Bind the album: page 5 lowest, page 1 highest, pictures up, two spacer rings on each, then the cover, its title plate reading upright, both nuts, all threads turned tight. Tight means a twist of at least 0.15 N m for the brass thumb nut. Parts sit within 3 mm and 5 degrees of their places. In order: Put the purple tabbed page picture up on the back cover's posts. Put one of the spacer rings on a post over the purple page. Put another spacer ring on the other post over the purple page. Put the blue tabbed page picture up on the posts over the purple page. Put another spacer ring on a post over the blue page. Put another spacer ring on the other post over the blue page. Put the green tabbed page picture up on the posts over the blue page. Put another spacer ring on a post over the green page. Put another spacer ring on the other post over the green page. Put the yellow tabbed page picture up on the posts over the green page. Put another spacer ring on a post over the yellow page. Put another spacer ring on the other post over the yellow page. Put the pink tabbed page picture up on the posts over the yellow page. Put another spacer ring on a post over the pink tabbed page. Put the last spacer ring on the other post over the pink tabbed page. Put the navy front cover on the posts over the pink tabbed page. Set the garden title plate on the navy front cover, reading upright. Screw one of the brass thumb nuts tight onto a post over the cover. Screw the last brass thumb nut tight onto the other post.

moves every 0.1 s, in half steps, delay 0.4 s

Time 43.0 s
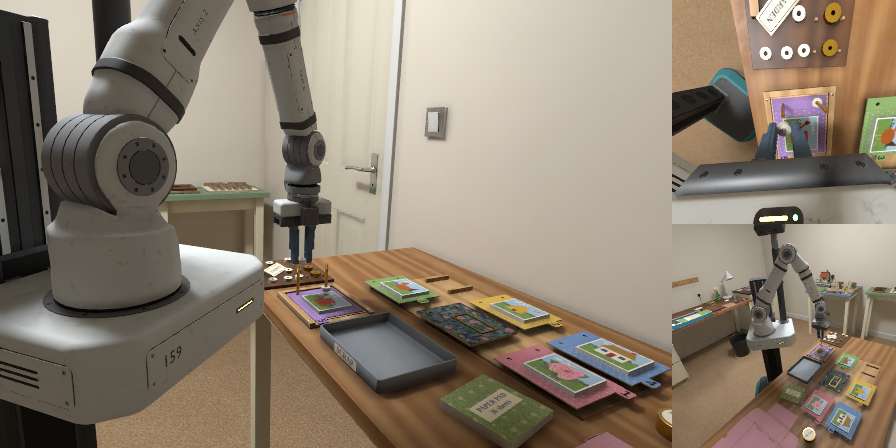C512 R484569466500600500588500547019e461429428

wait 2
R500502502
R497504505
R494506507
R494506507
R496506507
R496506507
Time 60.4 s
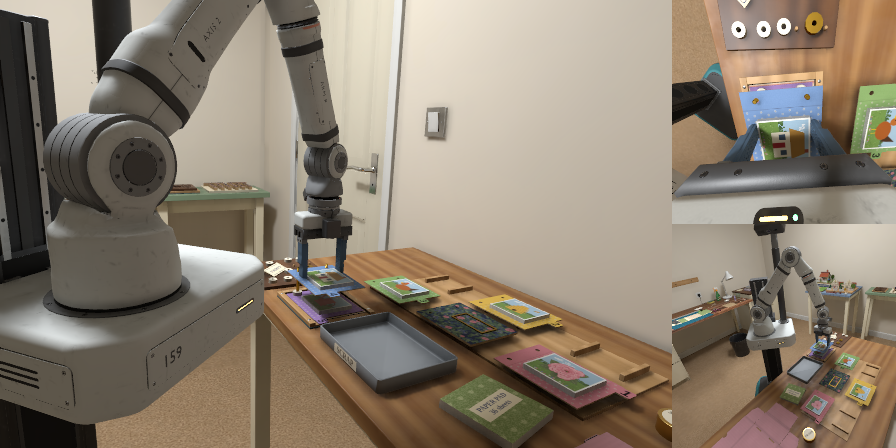C512 R494574464500600500588500548073e469433429

R500498500
R500504500
R500510500
R500500500
hold
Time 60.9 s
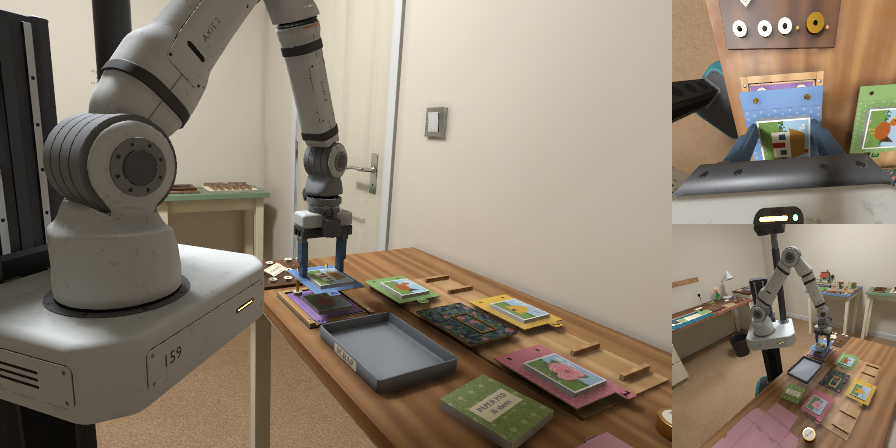C512 R494574464500600499587500549073e469433429

hold
hold
hold
hold
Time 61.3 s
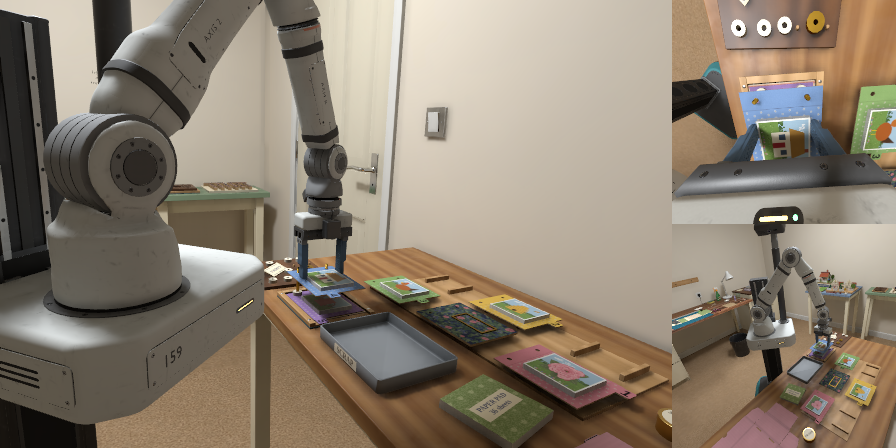C512 R494574464500600499587500549073e469434430

hold
R500498502499500498500
R500496502
R500498502498500500500
R500504500
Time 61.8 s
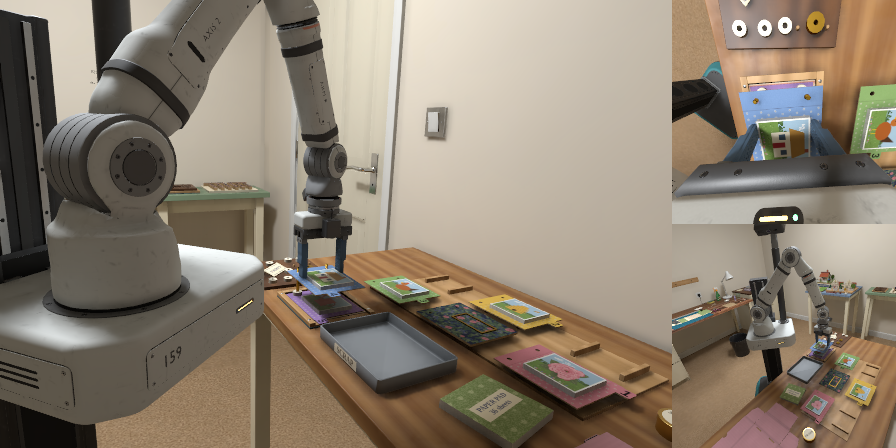C512 R494574464500600499587500549073e469434430

R500510500
R500500500
R500496500
hold
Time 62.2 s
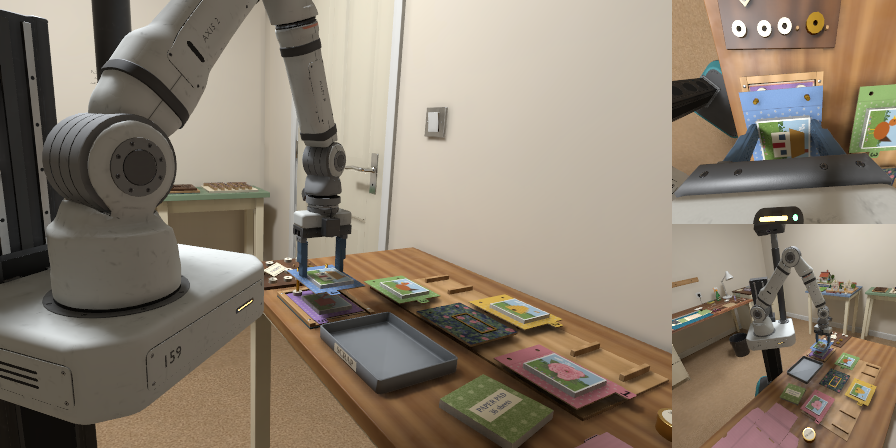C512 R494574464501600498587500549073e469433430

hold
hold
hold
hold
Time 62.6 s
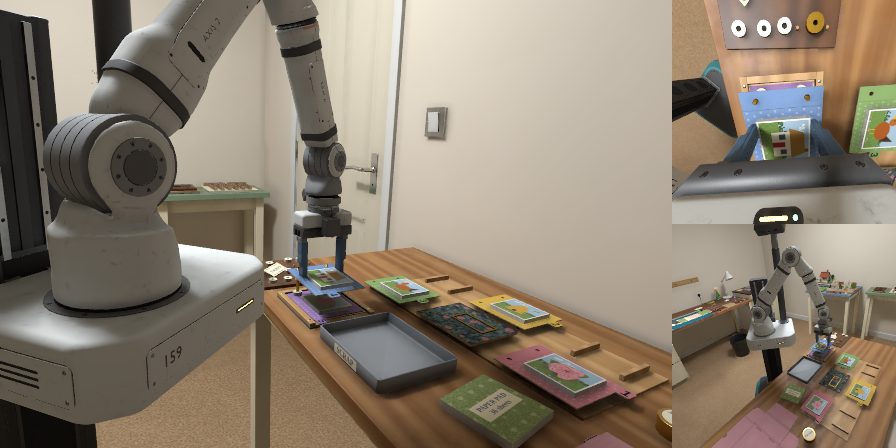C512 R494574464501600498587500549073e469434430

R500498500497500497500
R500496500495500497500
R500496500495500497500
hold
R500504500
R498508500
R498510500
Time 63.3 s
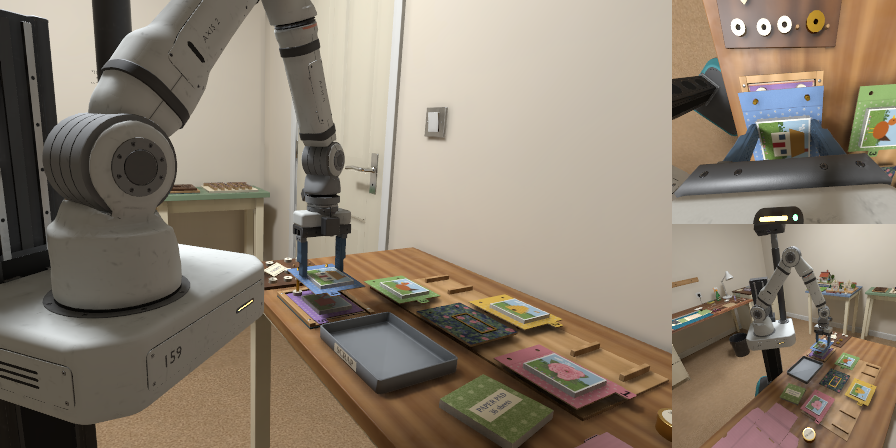C512 R494574464502600496587500549073e468434430

R500500500
R500498500
R500498500
hold
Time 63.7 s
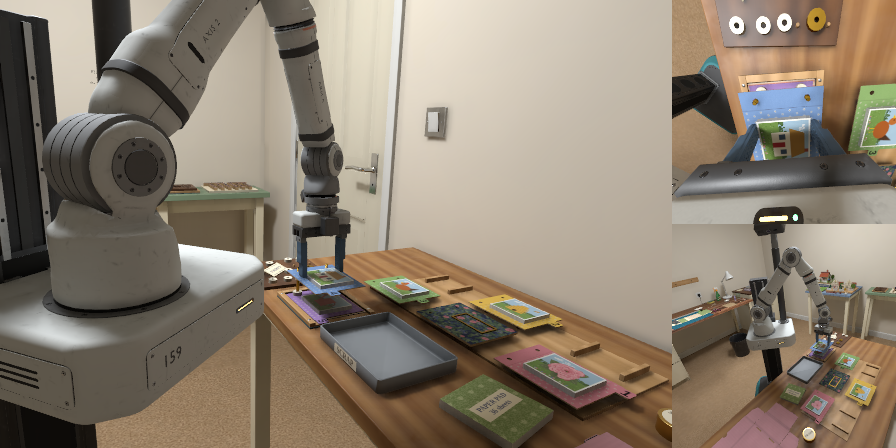C512 R494574464503600495587500549073e468434431

hold
hold
hold
R500498500498500500500
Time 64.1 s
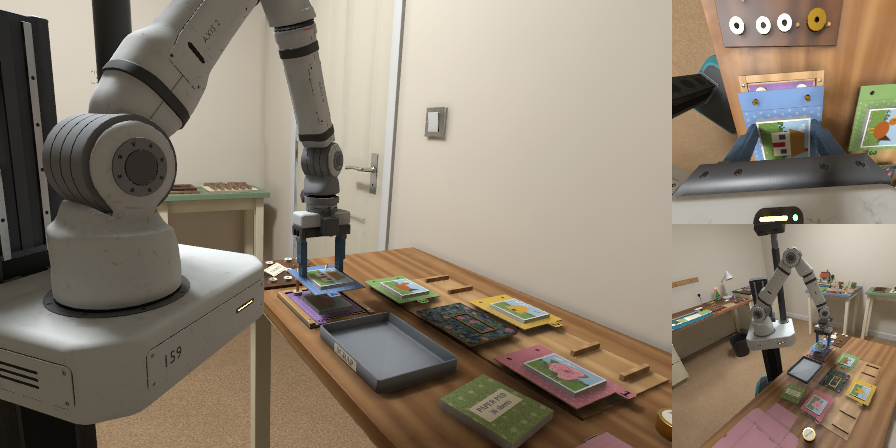C512 R494574464503600495587500549073e468434431

R500496498496500499500
R499498498497500497500
R498502500
R500506500
R500510500
R500498500
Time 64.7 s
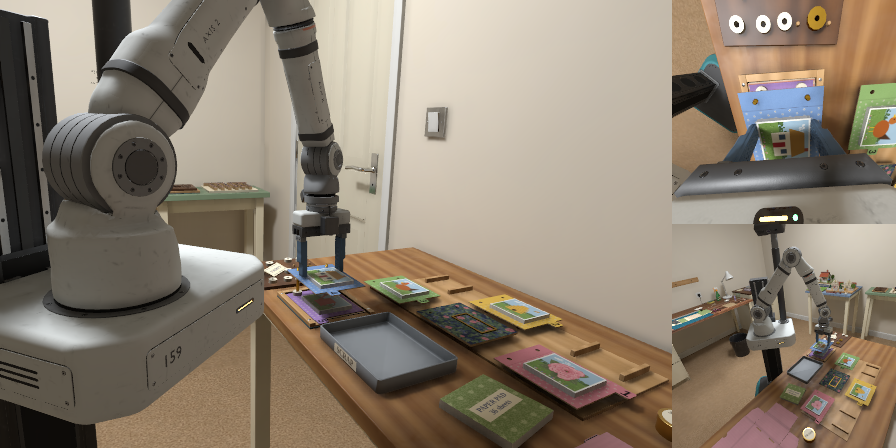C512 R494574464504600493587500549073e468434431

R500496500
hold
hold
hold
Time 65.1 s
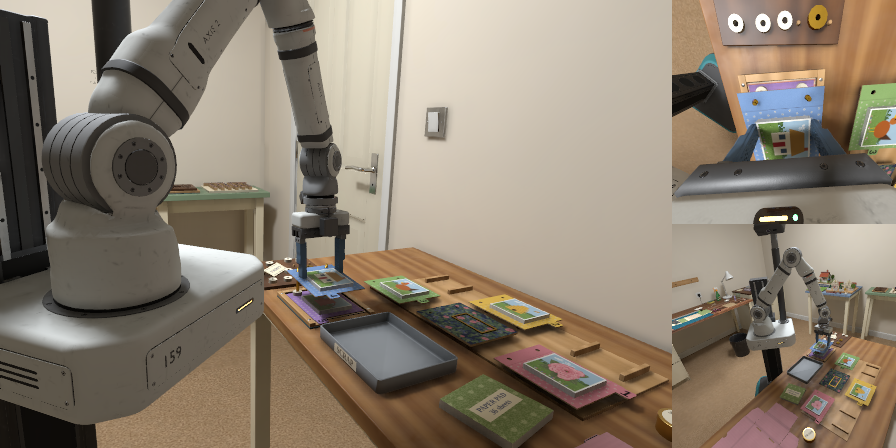C512 R494575464504600493587500549073e468434432

hold
hold
R500502500
hold
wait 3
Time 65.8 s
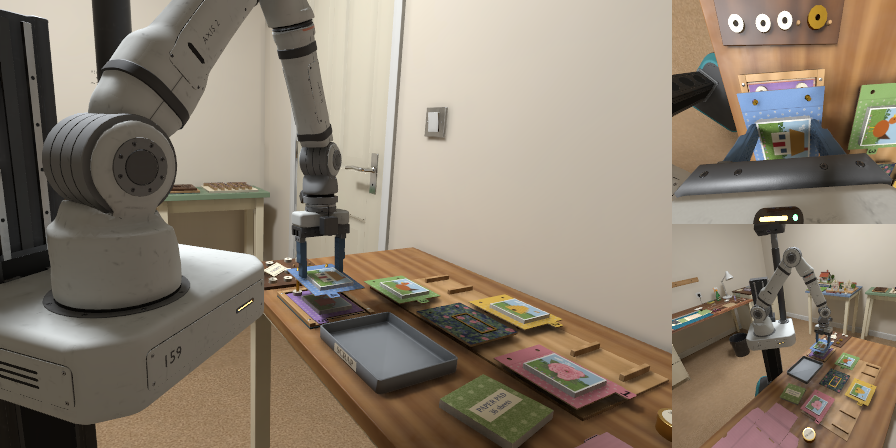C512 R494574464504600493587500549073e467434432

hold
R502500499
R502502499
hold
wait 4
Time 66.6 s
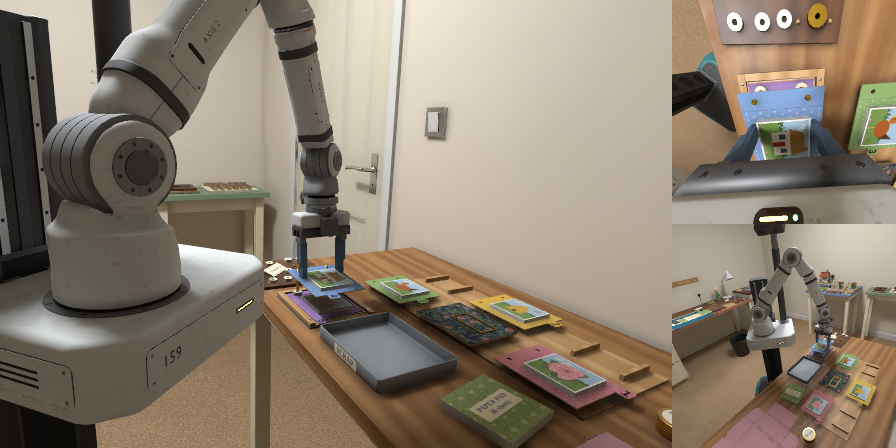C512 R495575464504600493587500549073e468434432

hold
hold
R498500501
hold
R500502500
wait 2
R500500500
hold
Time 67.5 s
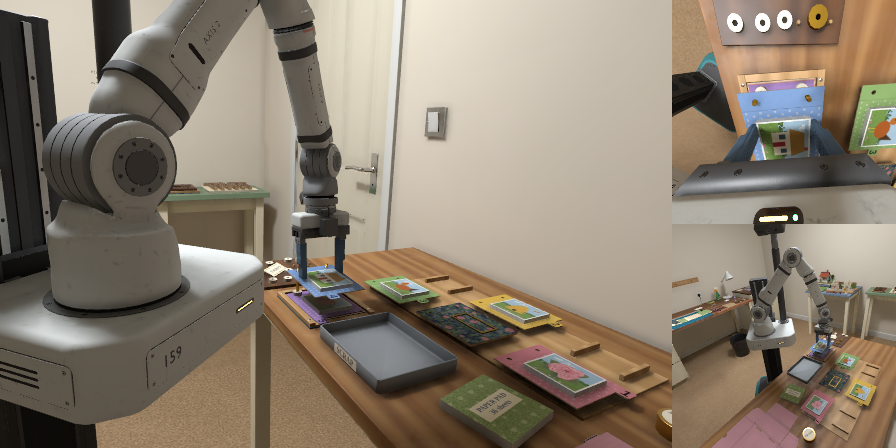C512 R494575464505600493587500549073e468434432

R500502500
hold
R500502500498500500500
R500504500
R500506500496500499500
R500508500
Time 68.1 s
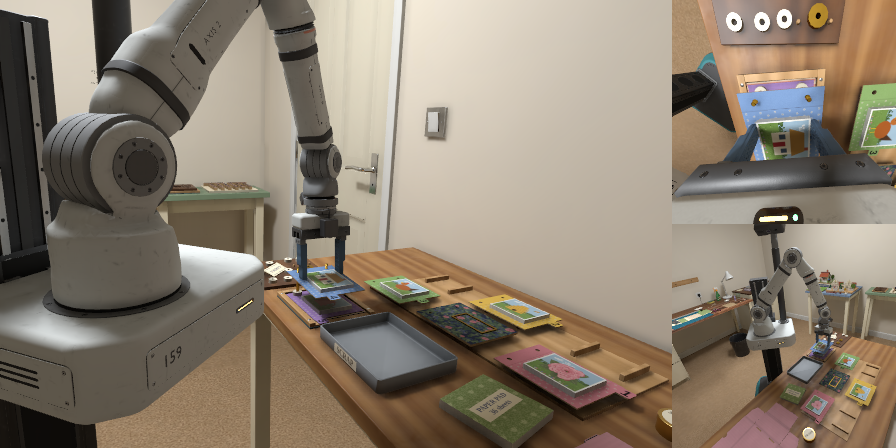C512 R495575464504600493587500549073e468435432

R500508500497500497500
R500508500
R500508500498500500500
R500510500498500500500
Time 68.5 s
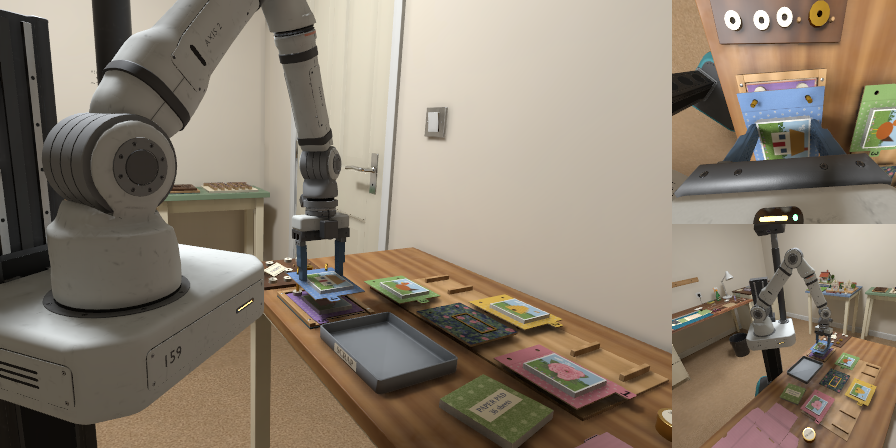C512 R495577464505599491587500549073e468436434

R500510500
R500508500
R500508500
R500510500
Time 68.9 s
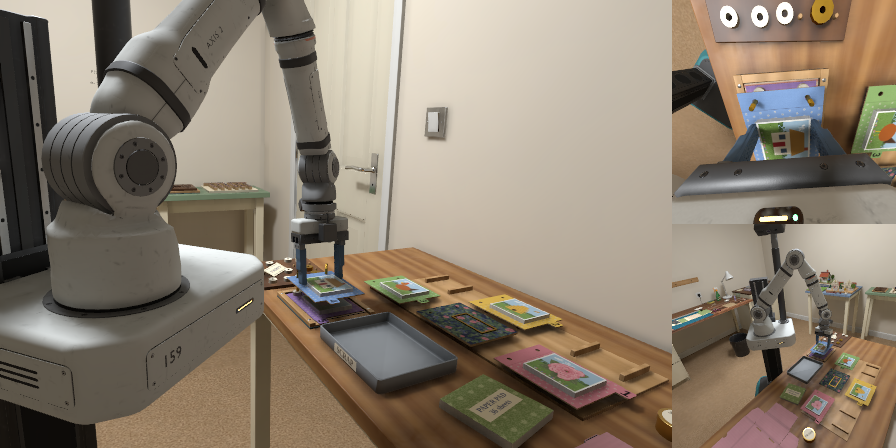C512 R494578464506599489587500549073e469437435

R500510500
R500510500
R500510500
R500510500
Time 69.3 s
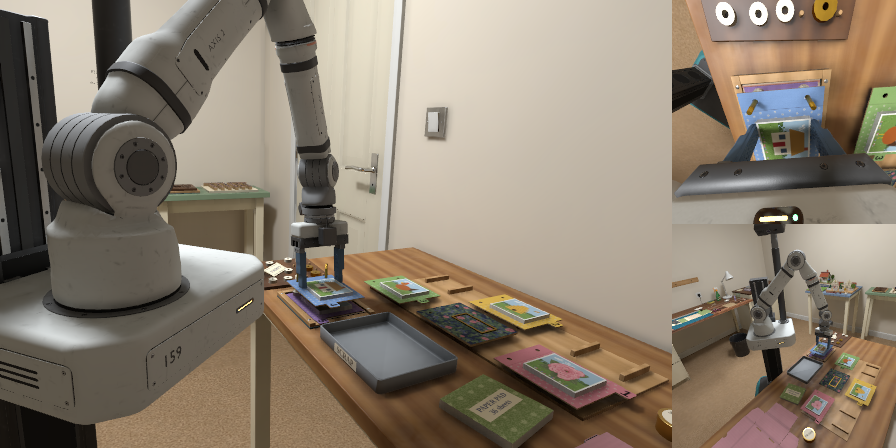C512 R494580464506599489587500549073e469439437

R498508500
R499508498
R500510498
R500498500
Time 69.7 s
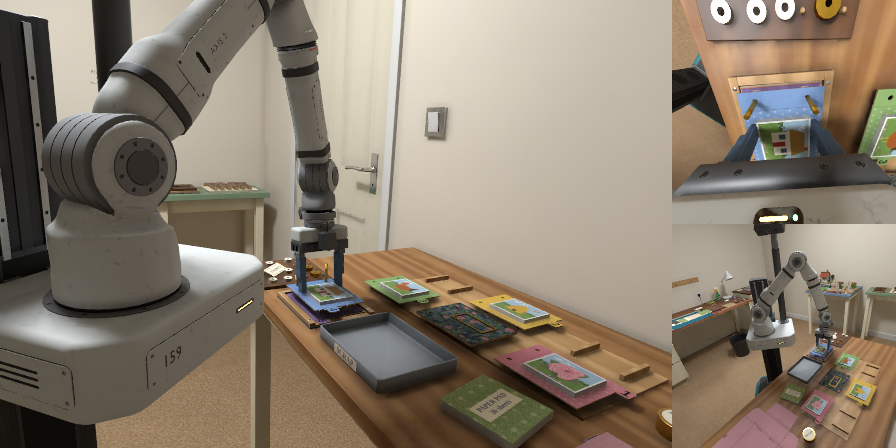C512 R495583464506599489587500549073e470440438

hold
hold
hold
hold
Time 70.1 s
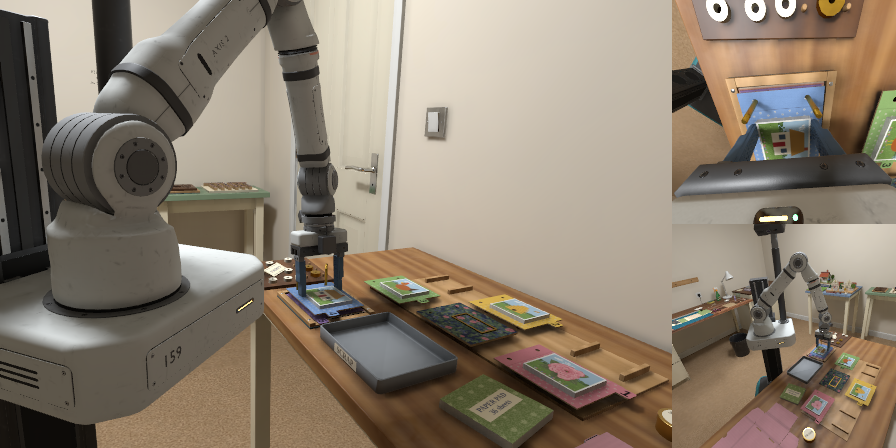C512 R494585464506599489587500549073e471441439

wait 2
R500502500
R500504500
R500506498
R500506498
hold
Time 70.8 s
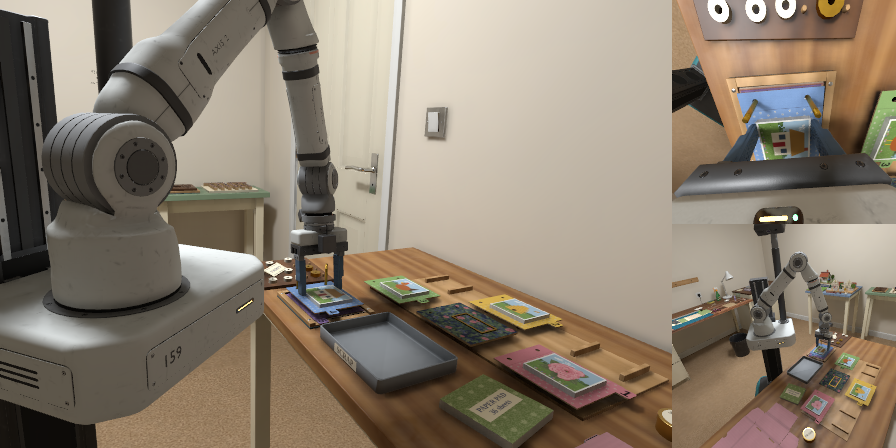C512 R494584464506599489587500549073e470441439

R500500500
hold
hold
hold
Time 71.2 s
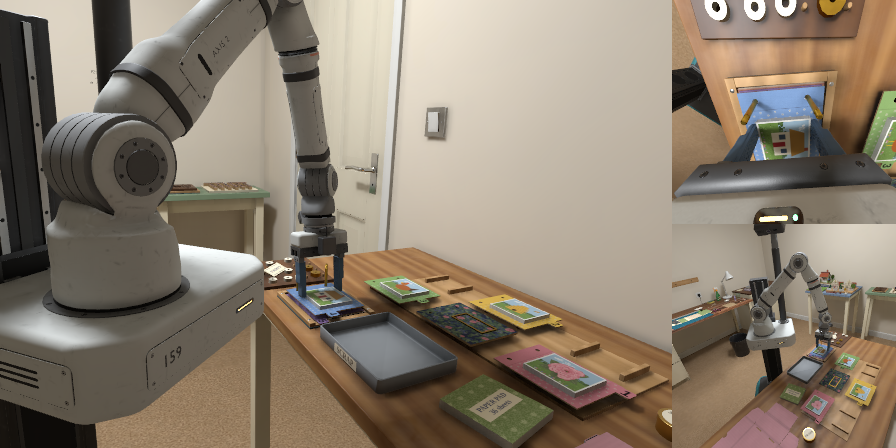C512 R494585464507599489587500549073e471442440

hold
hold
R500500500500500500510
R500500500500500500509
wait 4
R500490500
R500472500
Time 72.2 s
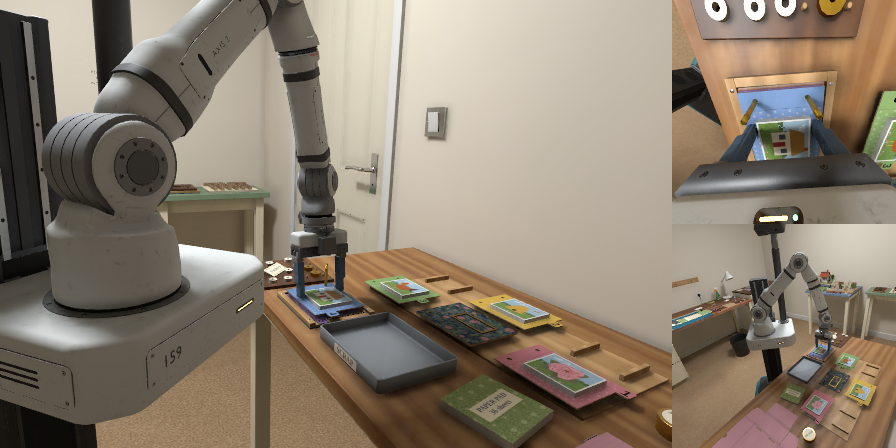C512 R495585464506599489587500549083e471442440

R500454500
R500440500
R496438507
R490450522500498500500
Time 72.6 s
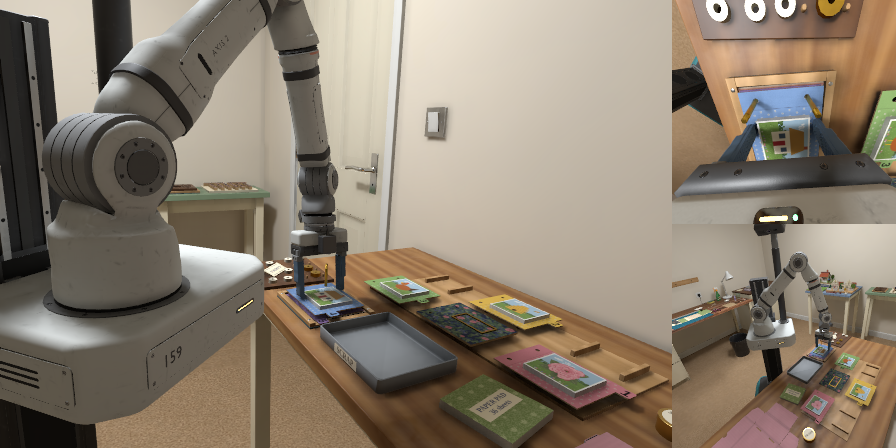C512 R495582464506599489587500549082e470440438

R482468545502488500500
R475484566501476502500
R471496575503466503500
R470506579505462503500
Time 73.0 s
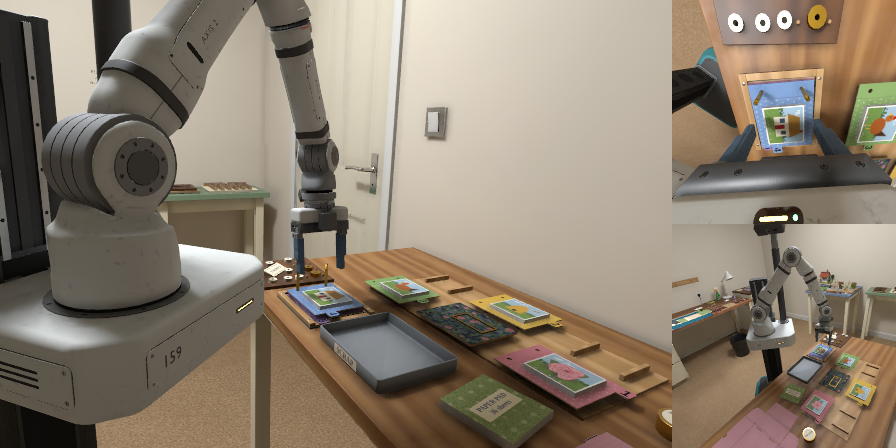C512 R494571465506599489587500549082e466434432

R470510579505462505500
R470514579503464505500
R470514579503464505500
R468512579505462505500
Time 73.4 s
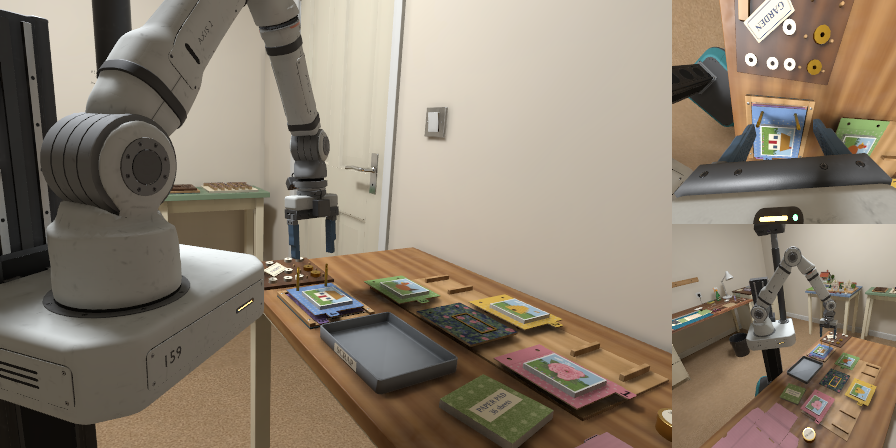C512 R489568479507599492576500565082e461434435

R468512577505462505500
R468514577503464505500
R470514579503464505500
R468514579503462505500
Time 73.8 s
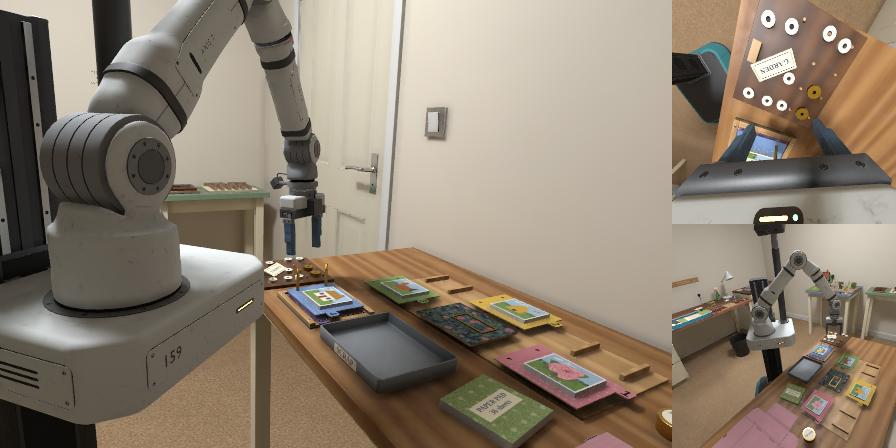C512 R482571496505600496555501583082e459440444

R469516575503468505500
R472518569501482502500
R478520554
R487522534502498500500
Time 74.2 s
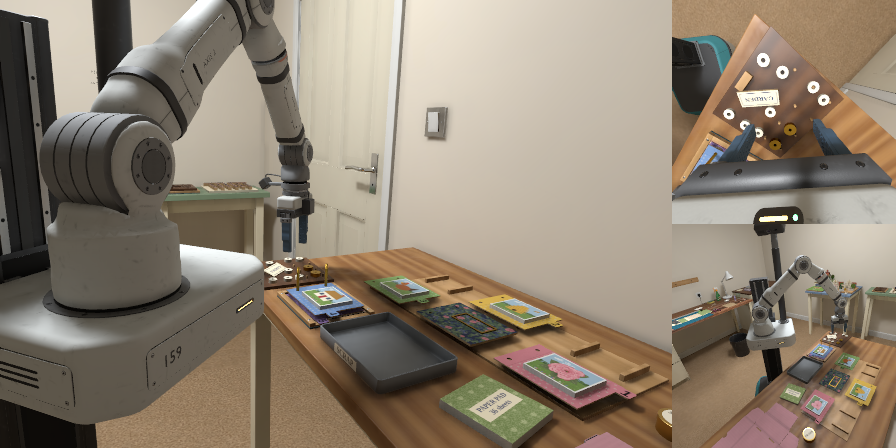C512 R475574516501600499526500597082e455449454

R495518513
R499508504
hold
hold
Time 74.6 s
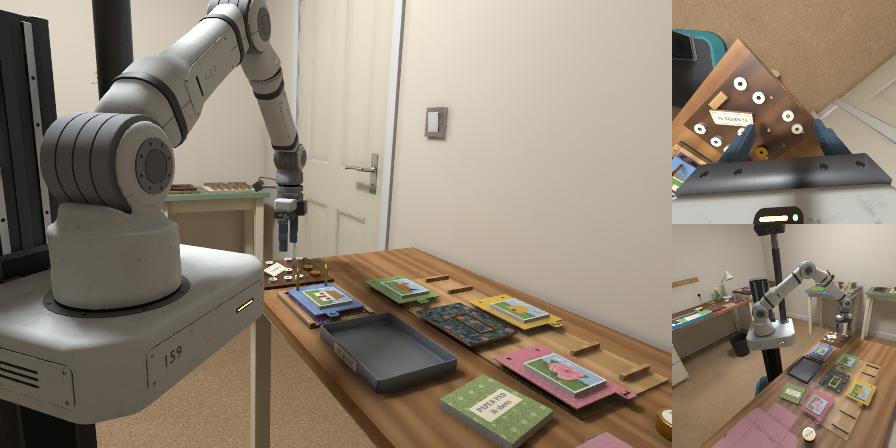C512 R471578527500600499518501598082e454456460

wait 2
R500502500500500500460
R500506500500500500460
R502508500500500500460
R502508499500500500460
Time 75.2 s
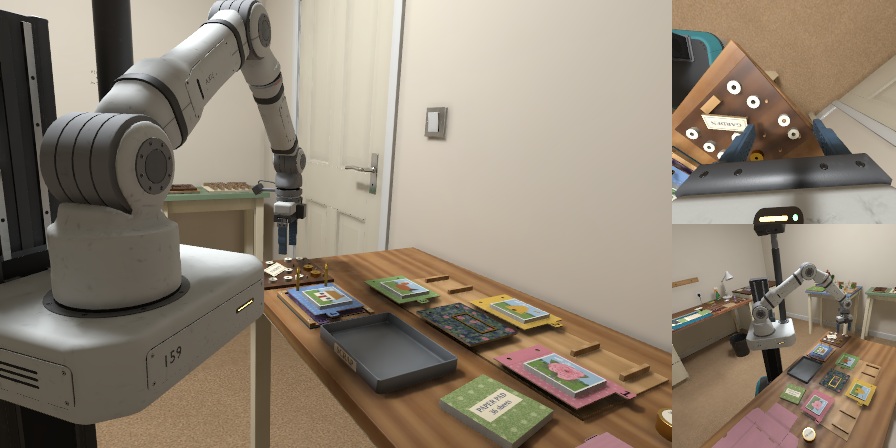C512 R470580528500600500518500598082e453459462

R502512499500500500460
R502516500500500500462
R502520500
R502524500
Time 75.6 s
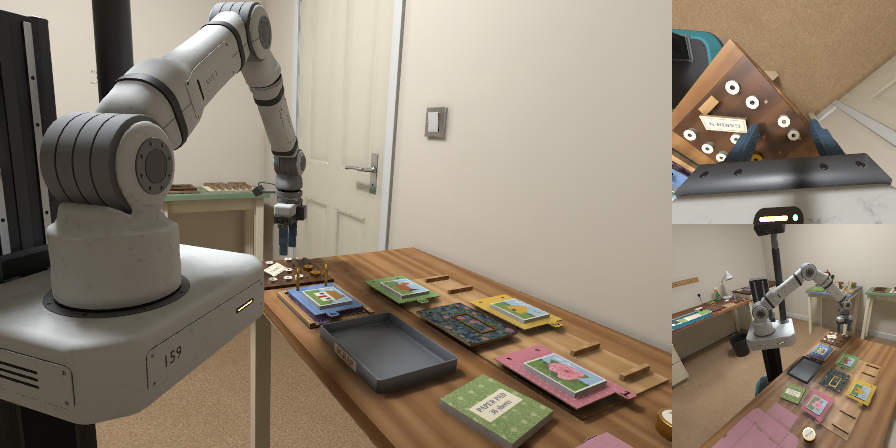C512 R471581528500600500518500598067e454459462

R500524500
R500522500
hold
R500504500
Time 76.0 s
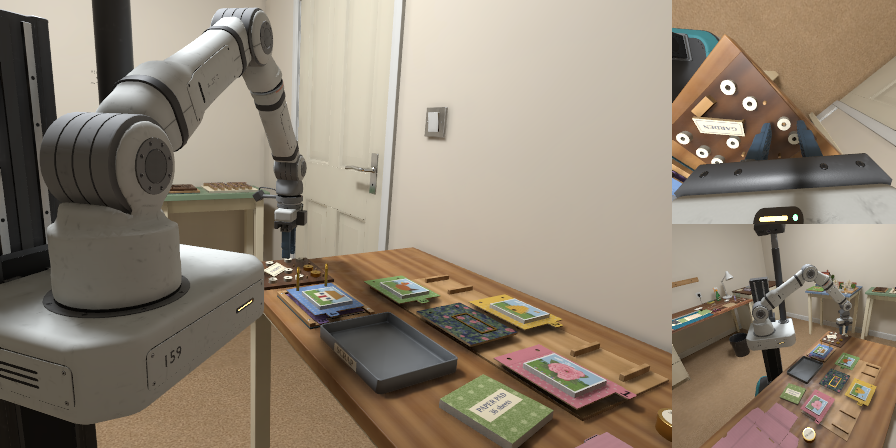C512 R471586528500600500518500598027e454462464

hold
hold
R500502500500500500486
hold
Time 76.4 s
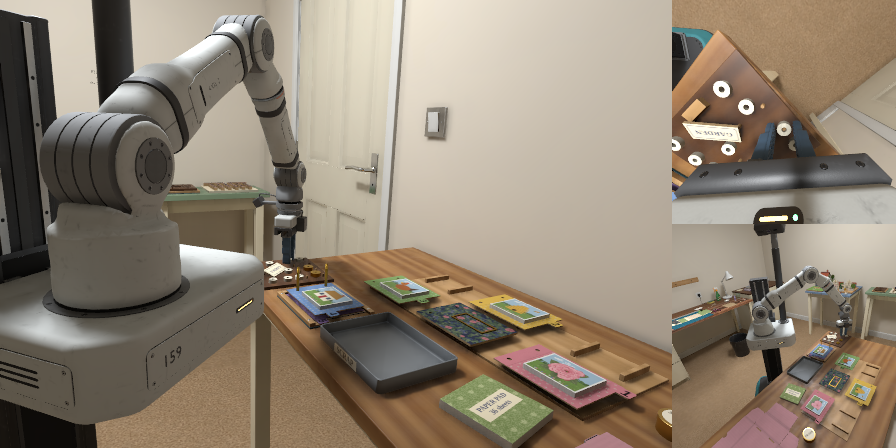C512 R471588528500600500518500598025e455464465

hold
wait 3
R500492500
R500476500
R503458495
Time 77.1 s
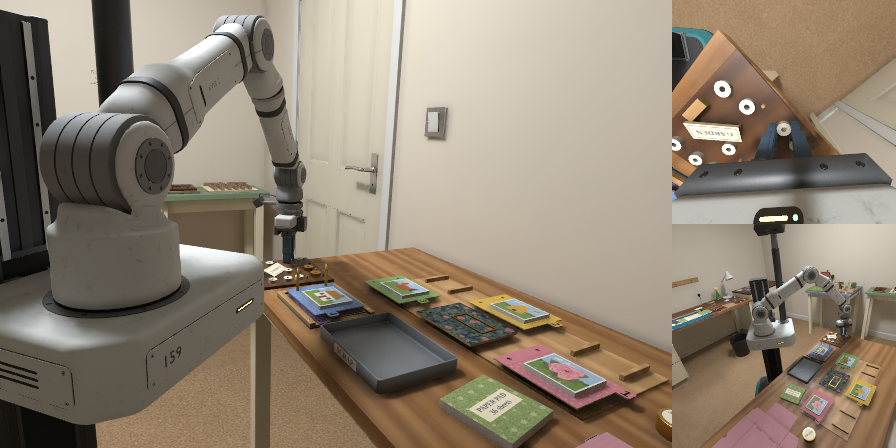C512 R471588528500600500518500598019e455464465

R508446484
R516448469500504500500
R525458457500512500500
R530468448498522500500
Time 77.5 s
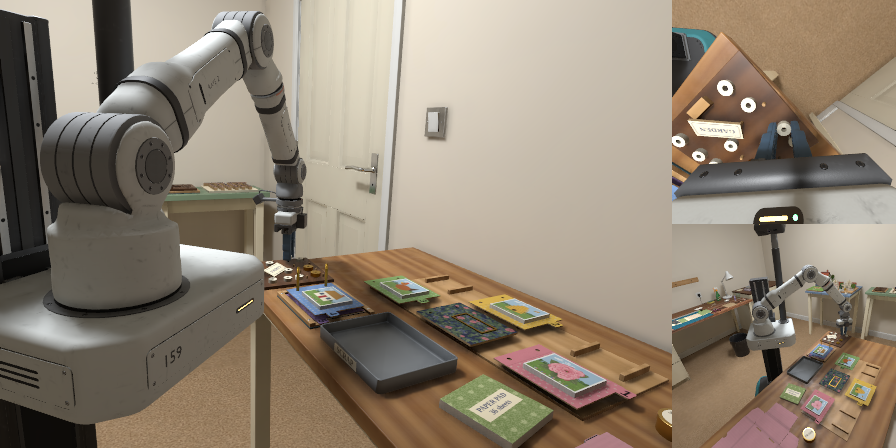C512 R471585528500600500517500598019e454463464

R531476444498530501500
R529482441500534502500
R531486442500536500500
R531488442498536500500
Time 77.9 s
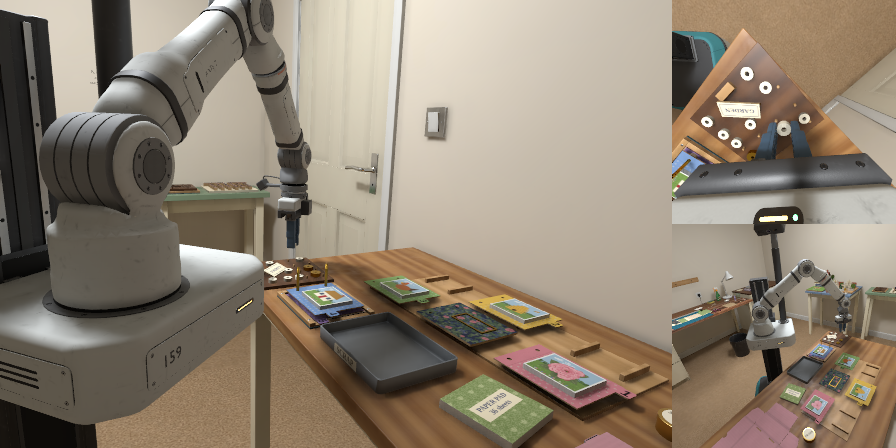C512 R475575520500600501524499597019e455453457

R531490442498536500500
R531492442500536500500
R531490442500536500500
R531490444500536500500
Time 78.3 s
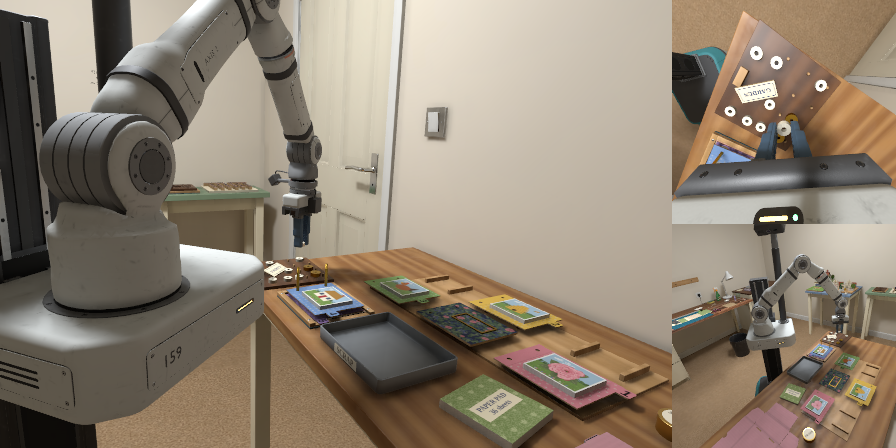C512 R481571508500600500548500588019e459446450

R531490442498534500500
R531490442498534500500
R531492442500536500500
R531496444500528500500
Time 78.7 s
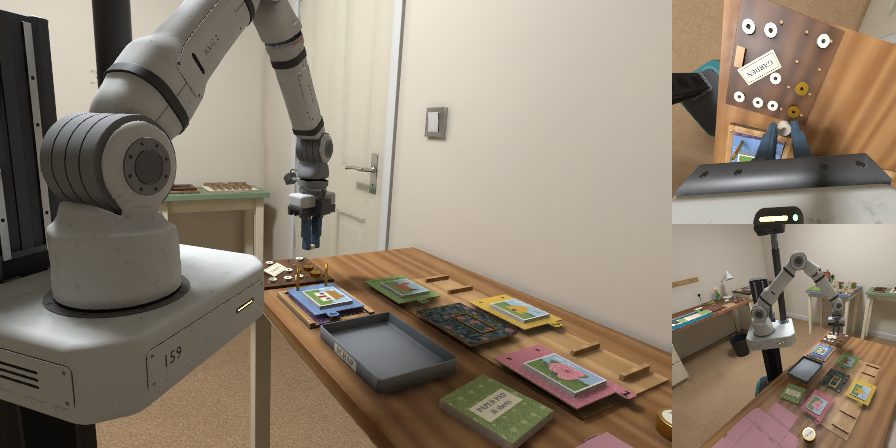C512 R488569495500600500570500572019e462440443

R528498445500514500500
R523504456
R513510474
R505512489
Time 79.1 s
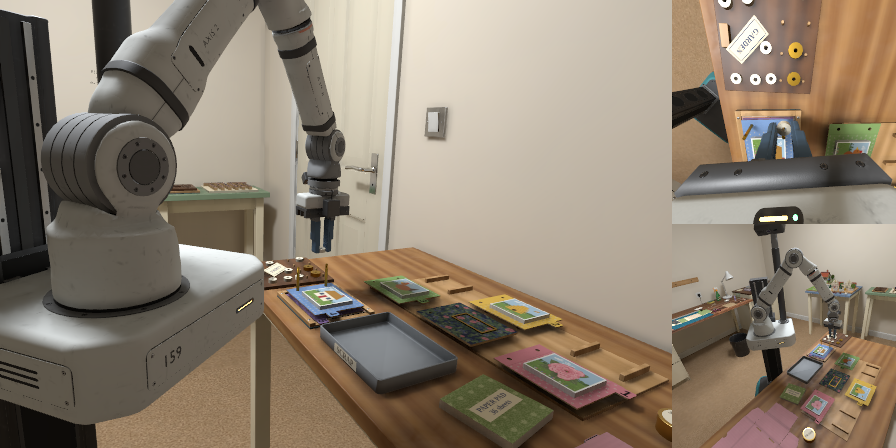C512 R494568482500600500586500551019e465436435

hold
hold
hold
hold
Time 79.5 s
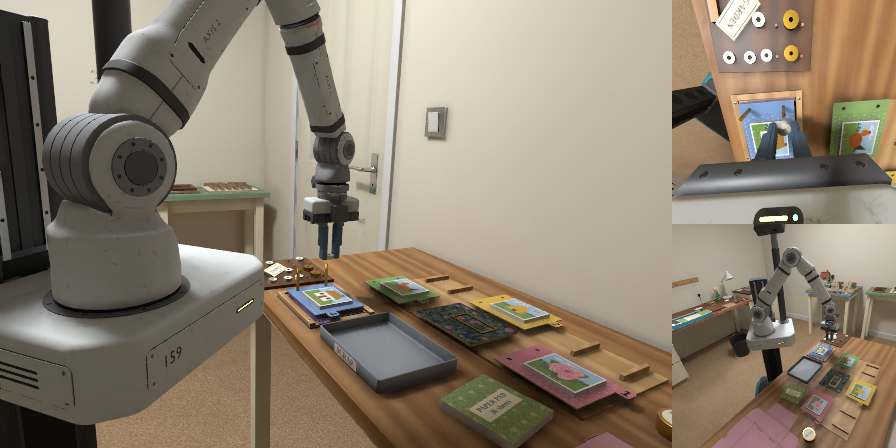C512 R498569475499600500587500548019e468434431

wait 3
R500502502
R499504506
R496506507
R494506507
R494506507
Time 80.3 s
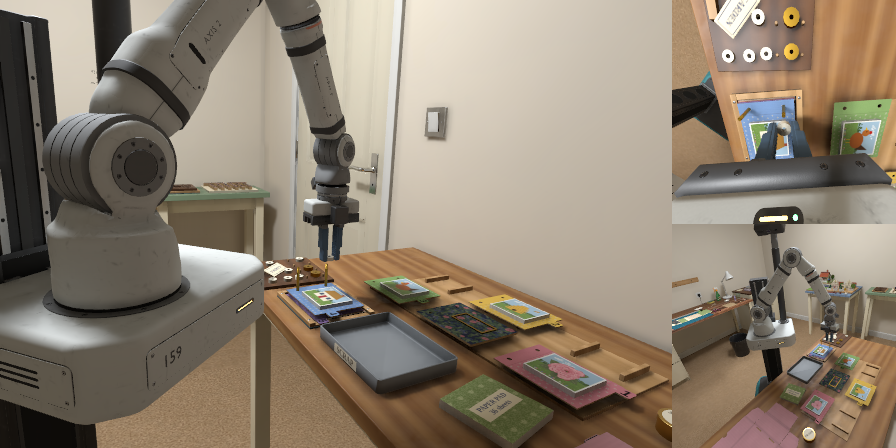C512 R498570474500600500587500549019e469434431

R496508507
R497510505
R497510503
R500510500
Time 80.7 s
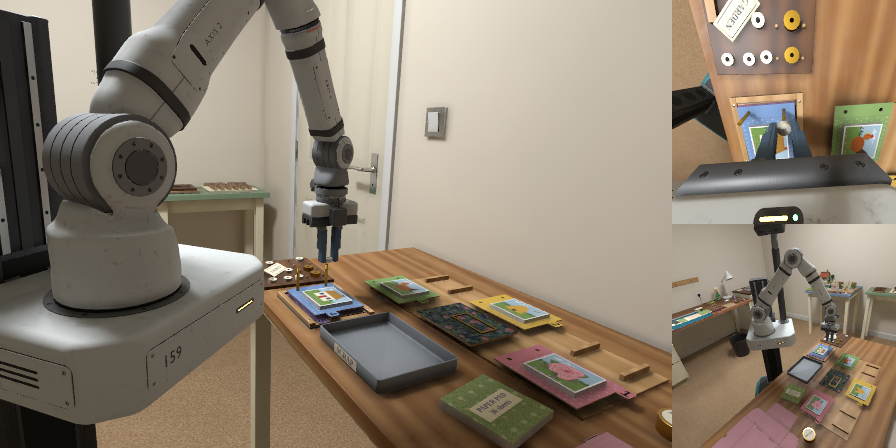C512 R497571476500600500587500549019e469435433

R500512500
R500512500
R500510500
R500510500
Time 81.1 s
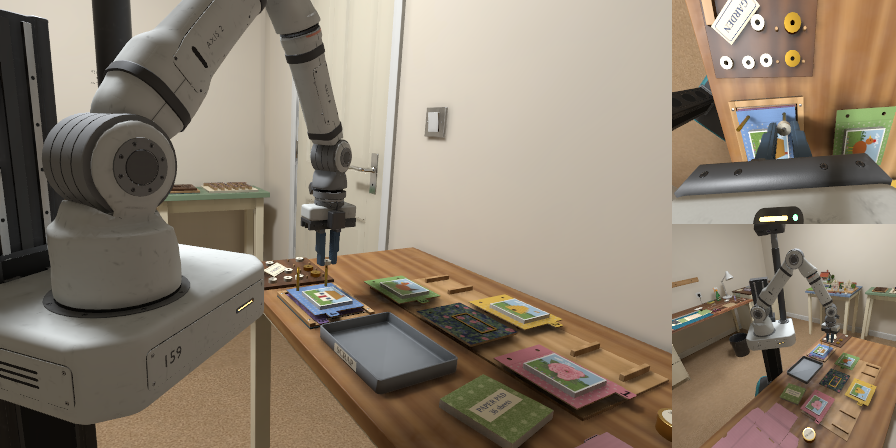C512 R497573477500600500587500549019e469437434

R500512500
R500512500
R500512500
R500510500
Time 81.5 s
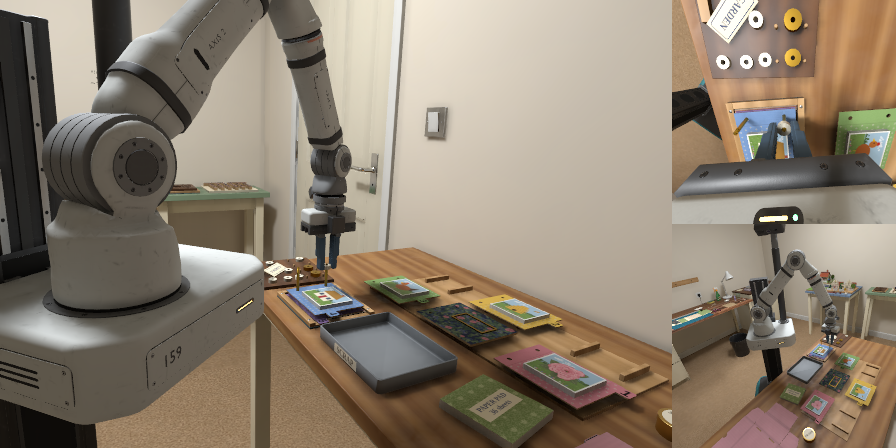C512 R497575477500600500587500549019e470438436

R500510500
R500510500
R500512498
R500512498
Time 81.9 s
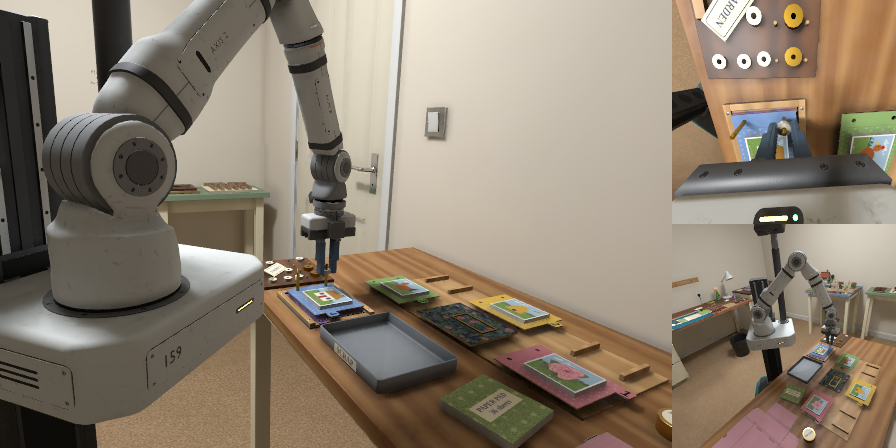C512 R497578477500600500587500549019e471440437

R500512500
R500510500
R500510500
R500510500
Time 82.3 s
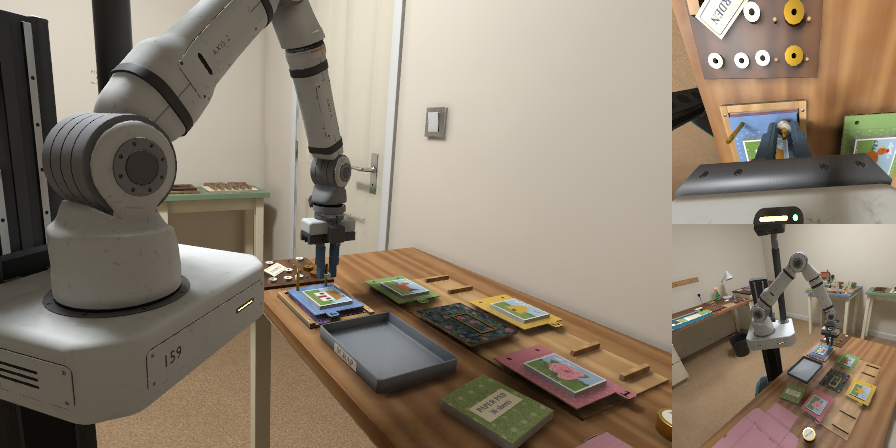C512 R497581477500600500587500549019e472441439

R500512500
R500512500
R500512500
R500508500
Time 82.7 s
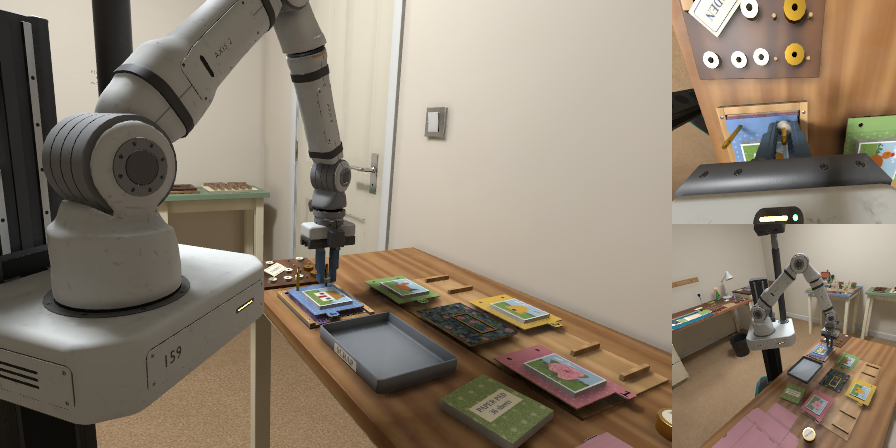C512 R497583477500600500587500549019e473443440

hold
hold
R500502500500500500510
R500502500500500500507
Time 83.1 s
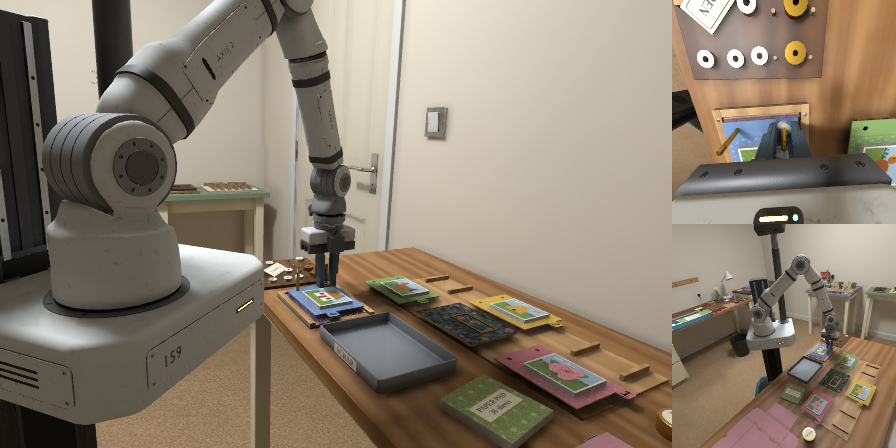C512 R497586477500600500587500549019e473445441

hold
hold
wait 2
R498492500
R498474500
